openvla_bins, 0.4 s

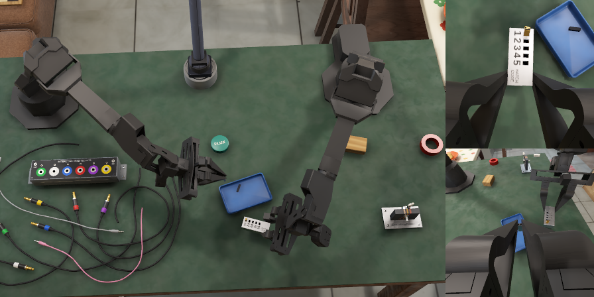R -4 70 1375, 81 26 52, -2 91 -42, 5. L 114 207 1434, -43 26 86, 29 -87 41, 30. Camera 1441, -2 -43 -90

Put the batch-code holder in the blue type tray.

128 128 128 128 128 128 0 93 83 120 121 113 96 76
